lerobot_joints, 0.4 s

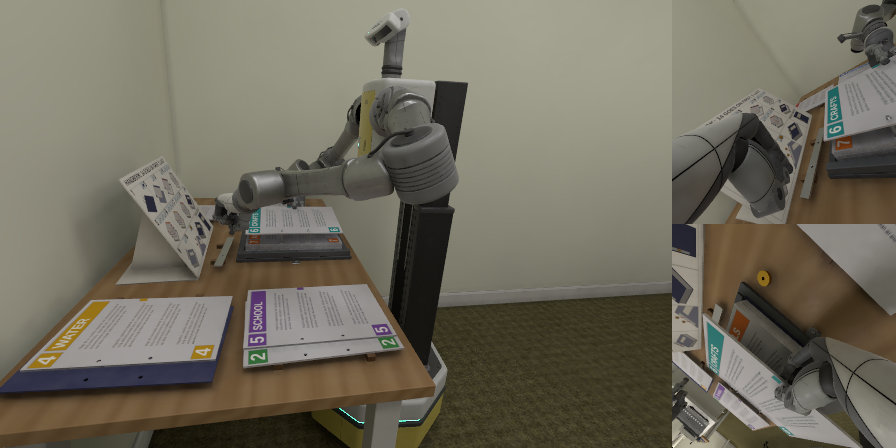R joints 14 53 -49 120 -92 42 -64, 348 -28 859, -9 99 5, 11 6 -99, 0, tips 19 51 132, 25 66 134, 7 65 133, -11 47 60. L joints 13 79 -39 130 66 -18 -3, 512 270 872, 23 -29 -93, -57 73 -37, 0, tips 22 -47 87, 19 -52 135, 6 -47 80, -11 -43 72. Torso joints 709. Base. Camera 335 1124 1180, -11 -94 -31, -99 10 6
{"right_j1.pos": 14.1, "right_j2.pos": 53.5, "right_j3.pos": -48.8, "right_j4.pos": 119.7, "right_j5.pos": -92.2, "right_j6.pos": 42.3, "right_j7.pos": -63.9, "right_grip.pos": 0, "right_thumb_x.pos": 18.9, "right_thumb_y.pos": 51.2, "right_thumb_z.pos": 131.6, "right_index_x.pos": 24.6, "right_index_y.pos": 66.3, "right_index_z.pos": 134.1, "right_middle_x.pos": 6.7, "right_middle_y.pos": 64.8, "right_middle_z.pos": 133.4, "right_ring_x.pos": -10.8, "right_ring_y.pos": 46.8, "right_ring_z.pos": 60.4, "left_j1.pos": 12.7, "left_j2.pos": 78.9, "left_j3.pos": -39.4, "left_j4.pos": 129.7, "left_j5.pos": 66.2, "left_j6.pos": -17.9, "left_j7.pos": -2.7, "left_grip.pos": 0, "left_thumb_x.pos": 22.5, "left_thumb_y.pos": -47.4, "left_thumb_z.pos": 86.7, "left_index_x.pos": 18.5, "left_index_y.pos": -51.8, "left_index_z.pos": 134.5, "left_middle_x.pos": 6.5, "left_middle_y.pos": -47.0, "left_middle_z.pos": 80.2, "left_ring_x.pos": -10.5, "left_ring_y.pos": -43.1, "left_ring_z.pos": 71.5, "t1.pos": 709.3, "forward.pos": 0.0, "left.pos": 0.0, "turn_left.pos": 0.0}

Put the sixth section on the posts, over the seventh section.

{"right_j1.pos": 19.0, "right_j2.pos": 53.3, "right_j3.pos": -50.8, "right_j4.pos": 120.4, "right_j5.pos": -98.9, "right_j6.pos": 47.8, "right_j7.pos": -51.5, "right_grip.pos": 0, "right_thumb_x.pos": 19.9, "right_thumb_y.pos": 81.2, "right_thumb_z.pos": 112.6, "right_index_x.pos": 22.9, "right_index_y.pos": 49.0, "right_index_z.pos": 127.3, "right_middle_x.pos": 5.7, "right_middle_y.pos": 50.9, "right_middle_z.pos": 127.2, "right_ring_x.pos": -10.7, "right_ring_y.pos": 46.2, "right_ring_z.pos": 60.5, "left_j1.pos": 12.7, "left_j2.pos": 78.9, "left_j3.pos": -39.5, "left_j4.pos": 129.6, "left_j5.pos": 66.2, "left_j6.pos": -17.9, "left_j7.pos": -2.7, "left_grip.pos": 0, "left_thumb_x.pos": 22.1, "left_thumb_y.pos": -47.5, "left_thumb_z.pos": 86.2, "left_index_x.pos": 18.0, "left_index_y.pos": -51.6, "left_index_z.pos": 134.5, "left_middle_x.pos": 6.5, "left_middle_y.pos": -46.4, "left_middle_z.pos": 80.8, "left_ring_x.pos": -10.5, "left_ring_y.pos": -43.1, "left_ring_z.pos": 71.5, "t1.pos": 709.3, "forward.pos": 0.0, "left.pos": 0.0, "turn_left.pos": 0.0}
